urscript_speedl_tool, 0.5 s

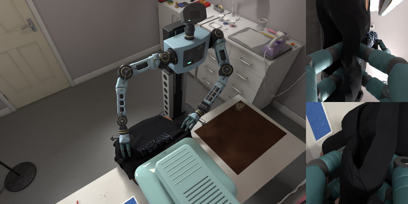R -253 1150 589, 8 69 -72, -7 72 69, 1, tips 18 -5 132, 19 12 132, -19 10 132, -19 -6 132. L 133 1155 772, -72 19 -67, -13 -98 -13, 0, tips 18 0 128, 19 -16 129, -19 -18 130, -19 0 128. Camera 1991, -6 74 67, 100 7 0

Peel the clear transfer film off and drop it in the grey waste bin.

speedl(in_tool([-0.022, -0.043, 0.028, 0.00, 0.01, 0.01]), a=5) # right
rq_move(255) # right
set_thumb([0.000, 0.000, 0.000]) # right
set_index([0.000, 0.000, 0.000]) # right
set_middle([0.000, 0.000, 0.000]) # right
set_ring([0.000, 0.000, 0.000]) # right
speedl(in_tool([0.047, 0.002, 0.010, 0.01, 0.03, 0.00]), a=5) # left
rq_move(255) # left
set_thumb([0.000, 0.000, 0.000]) # left
set_index([0.000, 0.000, 0.000]) # left
set_middle([0.000, 0.000, 0.000]) # left
set_ring([0.000, 0.000, 0.000]) # left
